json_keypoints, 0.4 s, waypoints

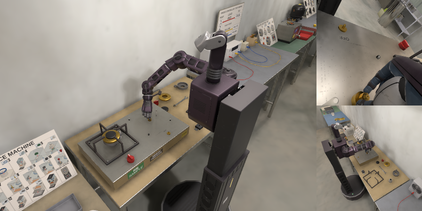R 425 46 110, 0 0 -100, -70 72 0, 5, tips 14 26 105, 13 50 105, 5 37 63, -9 34 55, -18 33 50. Base. Camera -375 757 1030, 56 -56 -61, -70 -71 0
{"arm": {"points": [425.6, 45.9, 229.7, 433.9, 37.2, 109.6, 416.5, 55.1, 109.8], "thumb": [13.7, 25.9, 104.5], "index": [13.2, 50.4, 105.0], "middle": [5.5, 36.7, 62.5], "ring": [-8.7, 34.1, 54.9], "little": [-18.0, 32.5, 50.1]}, "base": [0.0, 0.0, 0.000]}

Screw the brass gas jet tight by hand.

{"arm": {"points": [425.8, 45.5, 229.4, 428.9, 35.9, 109.4, 422.1, 54.7, 109.4], "thumb": [14.1, 40.2, 100.2], "index": [14.9, 40.6, 100.9], "middle": [5.5, 36.8, 57.3], "ring": [-8.7, 34.1, 51.5], "little": [-16.9, 32.8, 47.4]}, "base": [0.0, 0.2, 0.000]}
